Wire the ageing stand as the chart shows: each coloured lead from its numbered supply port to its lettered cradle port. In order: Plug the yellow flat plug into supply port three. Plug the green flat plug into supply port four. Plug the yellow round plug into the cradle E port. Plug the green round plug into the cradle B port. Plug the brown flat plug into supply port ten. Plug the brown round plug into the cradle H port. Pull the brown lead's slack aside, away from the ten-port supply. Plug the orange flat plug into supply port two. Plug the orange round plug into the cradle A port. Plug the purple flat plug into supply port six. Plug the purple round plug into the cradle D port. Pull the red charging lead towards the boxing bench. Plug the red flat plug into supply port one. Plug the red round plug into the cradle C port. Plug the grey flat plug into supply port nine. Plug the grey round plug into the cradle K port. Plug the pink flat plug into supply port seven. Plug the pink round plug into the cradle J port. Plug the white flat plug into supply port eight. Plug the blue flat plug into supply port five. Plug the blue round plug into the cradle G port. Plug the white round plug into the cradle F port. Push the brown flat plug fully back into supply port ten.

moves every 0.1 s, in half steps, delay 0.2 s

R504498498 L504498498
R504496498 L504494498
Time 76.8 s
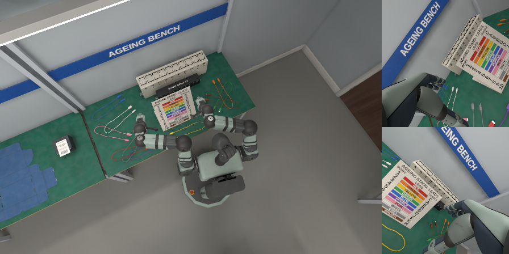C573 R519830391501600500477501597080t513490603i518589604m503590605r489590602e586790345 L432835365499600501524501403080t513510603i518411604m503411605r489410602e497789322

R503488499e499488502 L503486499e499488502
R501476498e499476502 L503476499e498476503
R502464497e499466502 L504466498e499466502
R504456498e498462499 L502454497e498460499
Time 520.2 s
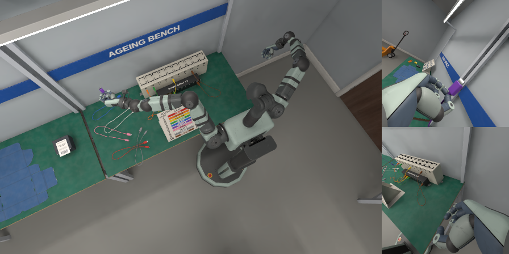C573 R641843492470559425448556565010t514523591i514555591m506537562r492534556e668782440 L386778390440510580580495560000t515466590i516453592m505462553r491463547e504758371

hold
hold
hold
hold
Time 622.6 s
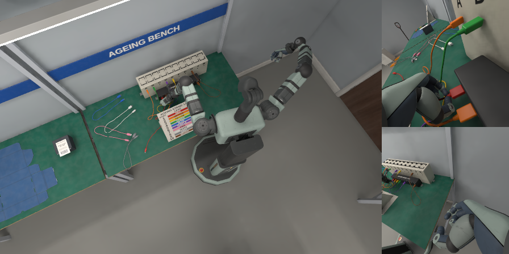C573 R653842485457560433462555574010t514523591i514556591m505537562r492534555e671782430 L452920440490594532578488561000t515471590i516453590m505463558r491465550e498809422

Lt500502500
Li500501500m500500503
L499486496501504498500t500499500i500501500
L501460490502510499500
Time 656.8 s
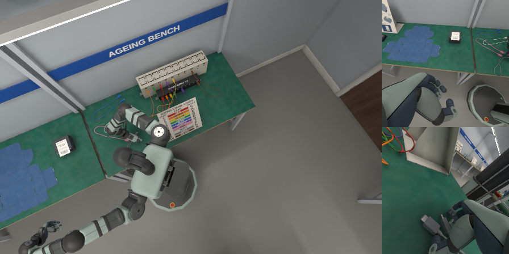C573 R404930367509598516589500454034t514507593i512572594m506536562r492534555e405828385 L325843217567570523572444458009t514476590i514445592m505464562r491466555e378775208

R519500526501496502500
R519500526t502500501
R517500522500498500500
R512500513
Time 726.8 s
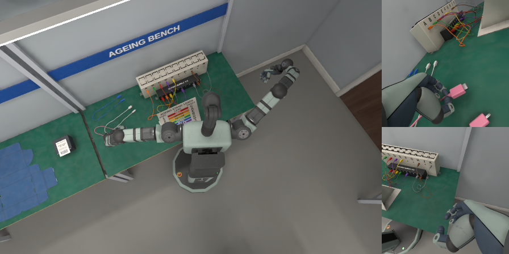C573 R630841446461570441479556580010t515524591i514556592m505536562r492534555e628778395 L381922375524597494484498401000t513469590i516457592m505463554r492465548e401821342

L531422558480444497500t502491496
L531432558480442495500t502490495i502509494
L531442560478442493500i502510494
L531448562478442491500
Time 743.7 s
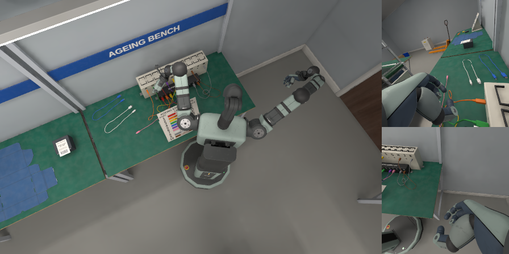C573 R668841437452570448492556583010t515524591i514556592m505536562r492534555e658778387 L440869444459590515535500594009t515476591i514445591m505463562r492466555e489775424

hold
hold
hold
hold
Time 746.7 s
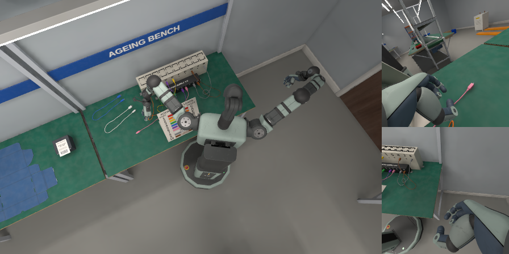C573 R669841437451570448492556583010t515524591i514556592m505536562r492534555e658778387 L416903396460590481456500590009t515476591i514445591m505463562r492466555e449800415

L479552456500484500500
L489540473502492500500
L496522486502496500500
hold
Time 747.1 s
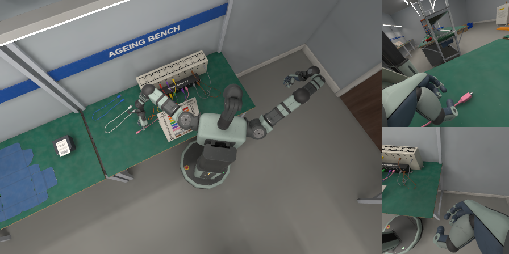C573 R668841437451570448492556583010t515524591i514556592m505536562r492534555e658778387 L409916382465589473440500580009t515476591i514445591m505463562r492466555e442814409

L502500500
hold
hold
hold
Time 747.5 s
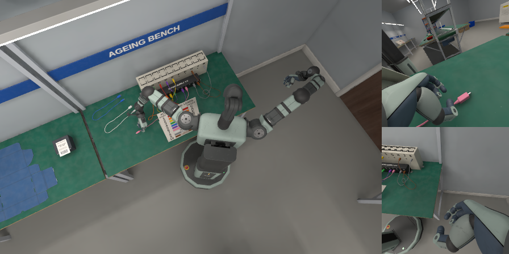C573 R668841437451570448492556583010t515524591i514556592m505536562r492534555e658778387 L409920381465590473438500579009t515476591i514445591m505463562r492466555e441817408

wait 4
L502498500
L504498500
hold
hold
hold
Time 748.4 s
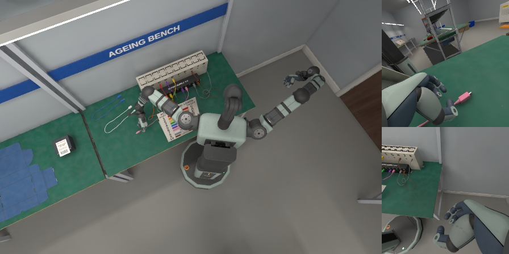C573 R668841437451570448492556583010t515524591i514556592m505536562r492534555e658778387 L409919381465590473438500579009t515476591i514445591m505463562r492466555e441817408

L497512494
L495526489t500498499i501503499m500500499r500500499
L492534487500500498500t499500500i500501500m499500500r500500501
L495538489t500499499i500502499r499500500
L497534492500502500500t500500501i500499500m500500501r500500501
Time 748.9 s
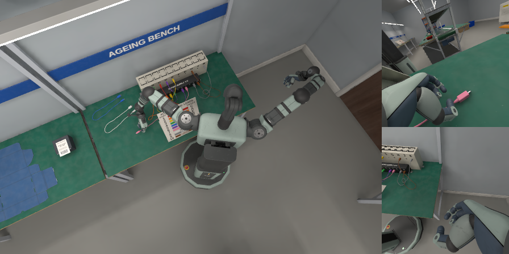C573 R668841437451570448492556583010t515524591i514556592m505536562r492534555e658778387 L409923379465590473438500579008t515475590i515446591m505463562r492466555e441822408

L500524498
L500512498500500500500i500499501
L502502498
Lt499498500i500503500
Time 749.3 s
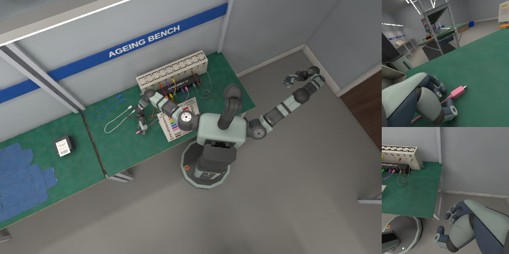C573 R668841437451570448492556583010t515524591i514556592m505536562r492534555e658778387 L408929379465590473439500579008t515475590i515446591m505463562r492466556e442827408

Lt499496500i500505500
hold
L500502496i500505500
Li501505500
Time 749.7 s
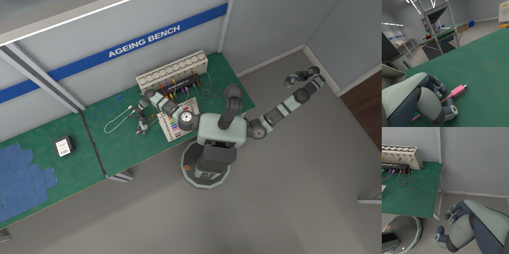C573 R669842437451570448492556583010t515524591i514556592m505536562r492534555e658778387 L408929379465590473439500579006t516474590i515449591m505463563r492466556e442827408

Lt499497500i501505500
Li501505500
Lt499496500i500505500
hold
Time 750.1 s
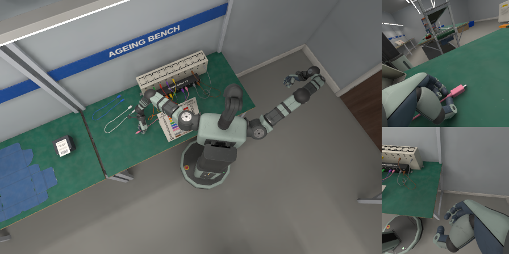C573 R669842437451570448492556583010t515524591i514556592m505536562r492534555e658778387 L408929379465590473439500579001t516473590i516454592m505463563r492466556e442827408

Lt499500500i500501500
Lt500496498i501504497m500500499r500500499
Lt500492496i502508495m500500497r500500497
Lt500489495i502509494
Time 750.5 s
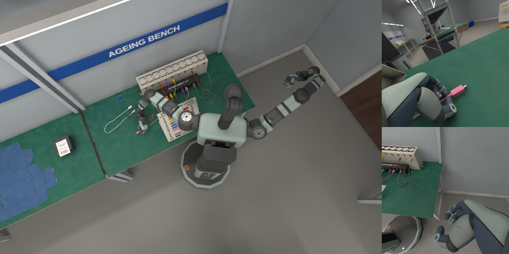C573 R669842437451570448492556583010t515524591i514556592m505536562r492534555e658778387 L408929379465590473439500579000t515472590i516456592m505463563r492466556e442827408

Lm500500497
Li502508495m500500497r500500498
Lr500500498
Lm500500497r500500498
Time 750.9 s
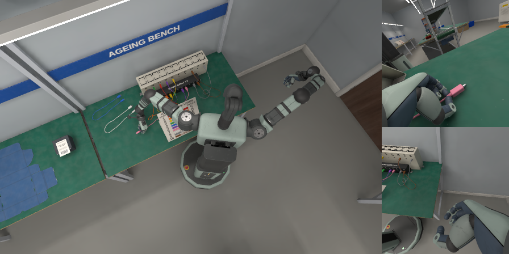C573 R668841437451570448492556583010t515524591i514556592m505536562r492534555e658778387 L408930379465590473439500579000t516471590i516458591m505463560r492466553e442827408

Lr500500498
hold
L504490500m500500498r500500498
L508468503500500502500
L513442511499500506500t500493497i501506496m500500498r500499498
L521420522499502508500t500495499i501504498m500499498
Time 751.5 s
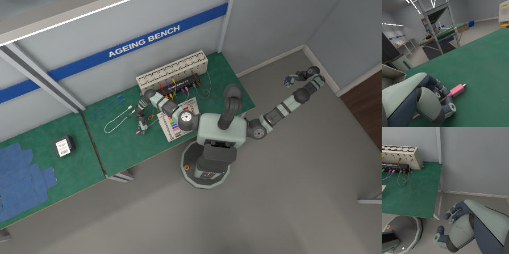C573 R668841437451570448492556583010t515524591i514556592m505536562r492534555e658778387 L408929379465590473439501579000t515471590i516458591m506463556r492466550e442827408

L526404533501502510500t500495498e507406507
L527398543501502510500t500493497i499506497r500499499e517402508
L530400551503504508500t501492496i500507495e527408511
L533406561503508508500t501491496i501508495e536416512
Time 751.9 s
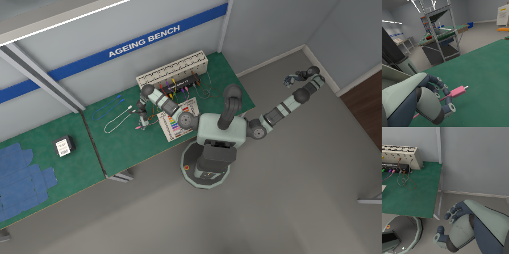C573 R668841437452570448492556583010t515524591i514556592m505536562r492534555e658778387 L412913384461588474440497580000t515471591i517458592m506462553r492465548e442809409

L536410566503510508500t501490495i501509494r500499499e544426515
L538416572505510507500t501489495i501510494
L545422573505512507500
L551428573505514506500t501491496i501508495
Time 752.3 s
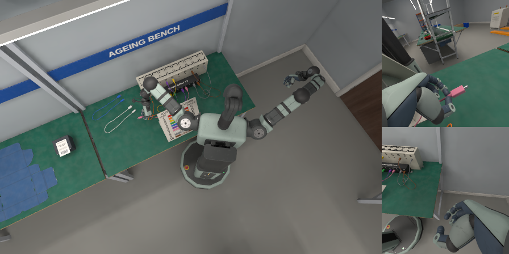C573 R668841437451570448492556583010t515524591i514556592m505536562r492534555e658778387 L420892398454586479445491583000t514470591i517458591m506462553r492464547e449790411

L555432572505516506500t501493497i501506496
L563436573506518503500t501494498i501505497
L570444570506526501500r500500501
L576450566506538501500t501494497
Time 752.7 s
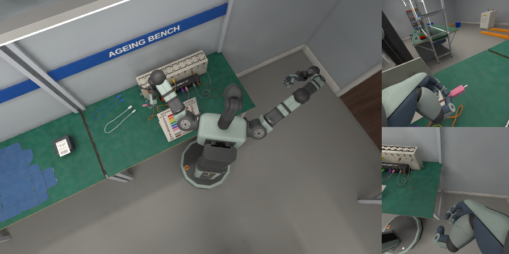C573 R669841437451570448492556583010t515524591i514556592m505536562r492534555e658778387 L432874418447584489456484588000t514470591i516458592m506462553r492464547e465775414

L581456561506550501500
L583462557504558502500
L585470553504562502500t501493497i501506496
L588476552506562499500t501492496i501507495
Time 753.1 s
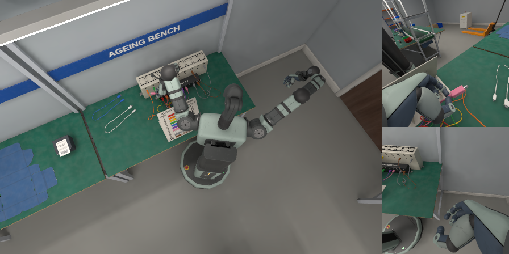C573 R669842437451570448492556583010t515524591i514556592m505536562r492534555e658778387 L447864432446584507481480596000t514470591i516458592m506462553r492464547e477768415

L590482552506560497500t501493497i501506496
L592488552506556497500t501492496i501507495r500500499
L595494554507546495500t501493497i500506496
L597502553507532493500t501494497i500505497
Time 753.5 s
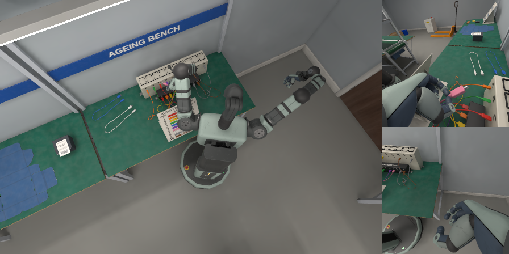C573 R669842437451570448492556583010t515524591i514556592m505536562r492534555e658778387 L468858445456583534527476593000t514470591i517458592m506462553r492464547e494762414

L597510553509520491500i500505497
L597520553510512485500r500500501
L593530554508510481500
L587538555506510481500i501506496
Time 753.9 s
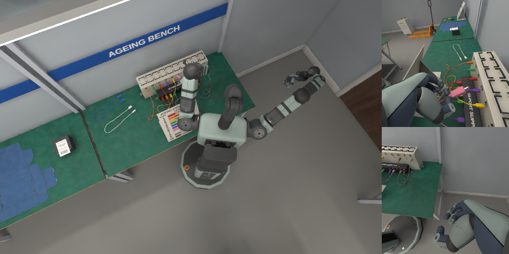C573 R669842437451570448492556583010t515524591i514556592m505536562r492534555e658778387 L491858458470582549550469581000t514470591i518458592m506462553r492464547e507763415

L583550555504514481500
L577560556502524482500t501493497i501507496
L569568555498538484500t502492496i502508495
L558576554496550486500t502491495r500500499
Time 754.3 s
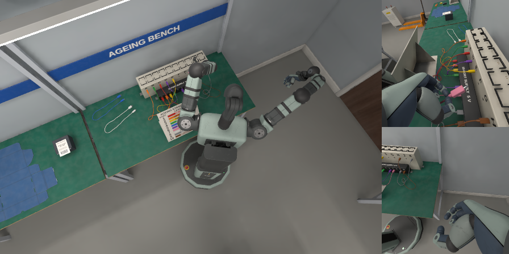C573 R669842437451570448492556583010t515524591i514556592m505536562r492534555e657778387 L511867472486582555551459575000t514470591i516458592m506462553r492464547e514771421

L546582547497548488500t502489495i501509494
L529586541497534492500t502489494i502510493
L514578531498520496500
L502562520
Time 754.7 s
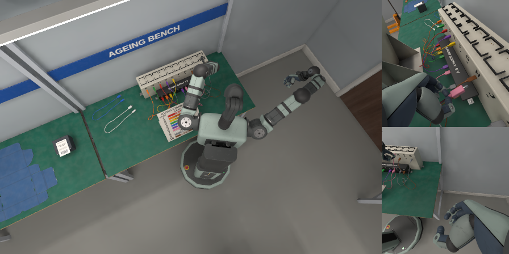C573 R669842437451570448492556583010t515524591i514556592m505536562r492534555e657778387 L527886485514584552570455555000t514470591i516458592m506462553r492464547e521790429

L495538511t502490495i502508494
L494514501t501493497i501506496
Lt501494497i501505497
L498498496r500500501
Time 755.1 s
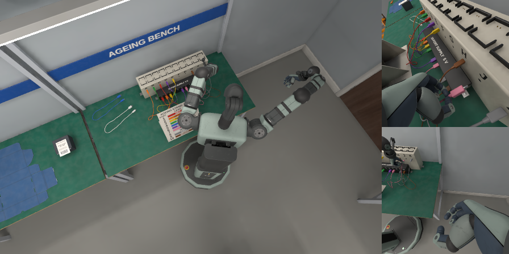C573 R669842438451570448492556583010t515524591i514556592m505536562r492534555e657778387 L528898490517585550573455551000t514470591i516458592m506462553r492464547e522799431

hold
hold
L496500498500502500500
hold
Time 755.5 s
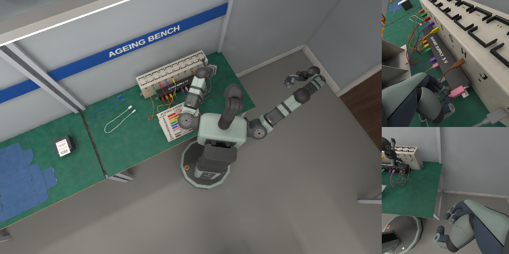C573 R669842437451570448492556583010t515524591i514556592m505536562r492534555e657778387 L528898489518585550573454551000t514470591i516458592m506462553r492464547e522799431

L498498496
hold
hold
hold
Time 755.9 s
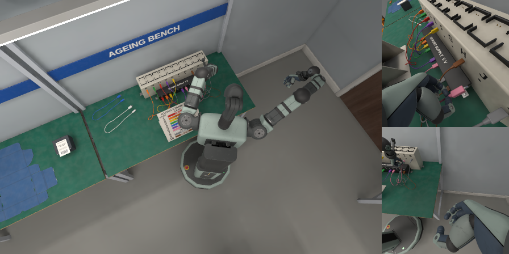C573 R669842437451570448492556583010t515524591i514556592m505536562r492534555e657778387 L528898489518585550573455551000t514470591i516458592m506462553r492464547e522799431

hold
hold
L494498499
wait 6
L495500507496498498500
L490500517494498499500
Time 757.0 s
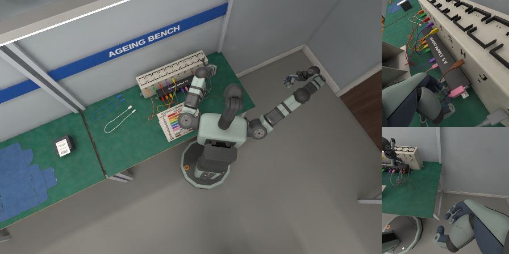C573 R669842437451570448492556583010t515524591i514556592m505536562r492534555e657778387 L528898490518585550573455551000t514470591i516458592m506462553r492464547e522799431

L488500521494498499500
L490500519496498498500
L491500513498500498500
L491498507
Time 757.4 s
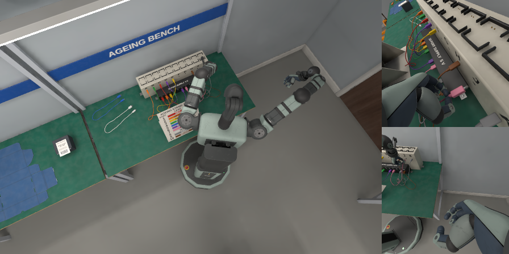C573 R669842437451570448492556583010t515524591i514556592m505536562r492534555e657778387 L526898494518587547572456554000t514470591i516458592m506462553r492464547e522803432

L493496507
L493496509
L489494513
L484494518t502493497i501506496
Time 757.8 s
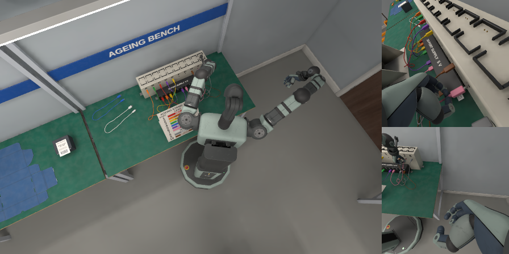C573 R669842437451570448492556583010t515524591i514556592m505536562r492534555e657778387 L525898496518587546572456554000t514470591i516458592m506462553r492464547e522805432

L482496522t502492496i501507495
L483496524i502509495
L482494522t504491495i502510494r500500499
Lt504490495i502511493
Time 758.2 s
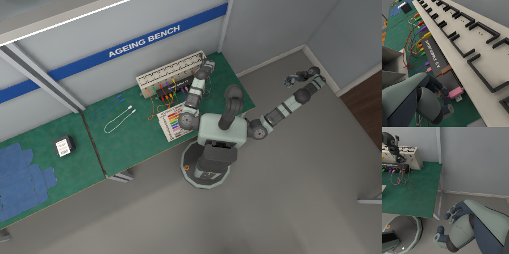C573 R669841437451570448492556583010t515524591i514556592m505536562r492534555e657778387 L524898497519587545572457554000t512470591i516457592m506462553r492464547e522807433

L491496505
L498498496
L501498490
L504498485
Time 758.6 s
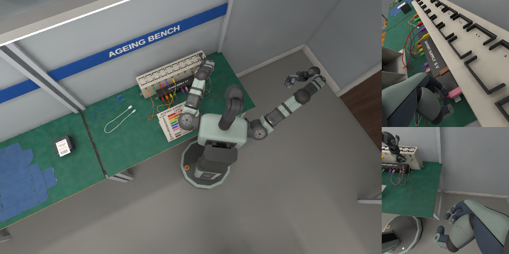C573 R669842437451570448492556583010t515524591i514556592m505536562r492534555e657778387 L524898498518587546572456554000t511469591i516457592m506462553r492464547e522807433

L502498486t503491495i502509494
Lt503491496i502508495
Lt502490495i502509495
Lt502489494i502509494
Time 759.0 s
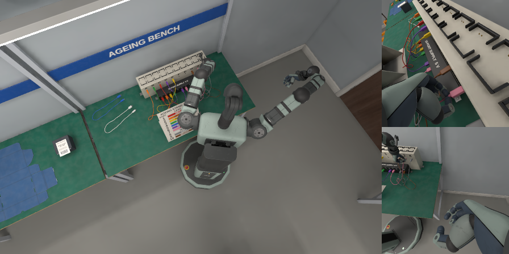C573 R669842438451570448492556583010t515524591i514556592m505536562r492534555e657778387 L524898498518587547572456554000t513470591i516458592m506462553r492464547e522805433

Lt502488493i502510493
L498498496500500500500
hold
hold
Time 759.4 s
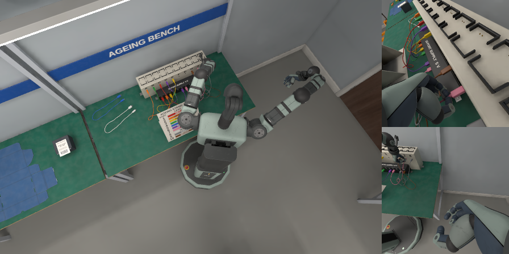C573 R669842438451570448492556583010t515524591i514556592m505536562r492534555e657778387 L524898497518587547572456554000t514471591i516458592m506462553r492464547e522805433

hold
L498498496
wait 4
Lt502490494i502507494m500500501r500500501
Lt501497498i500499498m500501504r500501504
L498498496t501504499i499489500m500502507r500502508
Lt501506500i498487500m500501508
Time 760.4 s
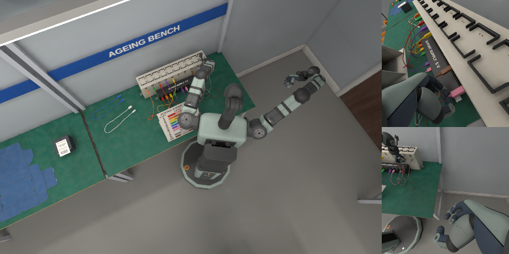C573 R669842437451570448492556583010t515524591i514556592m505536562r492534555e657778387 L524898497518587546572456554000t514471591i516458592m506462553r492464547e522805433

Lt500507501i498488501r500501505
Lt500504500i499494500
Li500498500
hold
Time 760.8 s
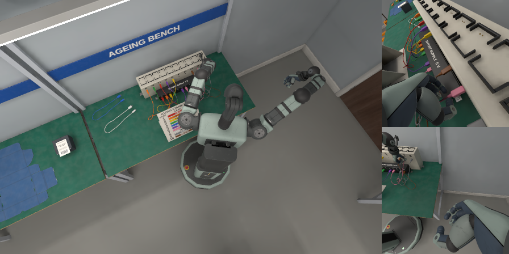C573 R669842437451570448492556583010t515524591i514556592m505536562r492534555e657778387 L524898497518587546572456554007t514475591i515446591m506464561r492466554e522805432

L496484486500502500500
L493460471498508502500
L474438463494518505500
L447426460493530509500i500501500
